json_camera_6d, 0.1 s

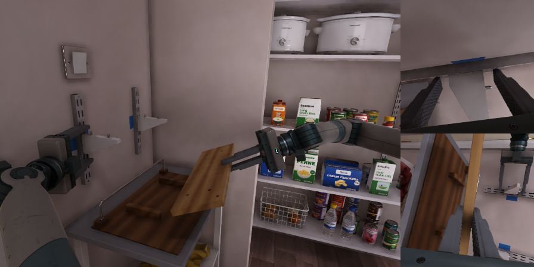R 81 98 702, -94 34 2, -34 -92 -19, 16. L -329 32 662, -2 -28 96, 3 -96 -28, 90. Base. Camera 1238, 3 -96 -27
{"right": {"position": [0.081, 0.098, 0.702], "rotation": [0.048, 0.188, -0.981, -0.337, -0.921, -0.193], "gripper": 0.016}, "left": {"position": [-0.329, 0.032, 0.662], "rotation": [-0.999, -0.020, -0.028, 0.027, -0.961, -0.276], "gripper": 0.090}, "base": [0.000, 0.000, 0.000]}

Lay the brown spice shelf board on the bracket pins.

{"right": {"position": [0.062, 0.068, 0.699], "rotation": [0.046, 0.229, -0.972, -0.222, -0.947, -0.234], "gripper": 0.000}, "left": {"position": [-0.328, 0.035, 0.651], "rotation": [-0.999, -0.020, -0.028, 0.027, -0.961, -0.276], "gripper": 0.090}, "base": [0.000, 0.000, 0.000]}
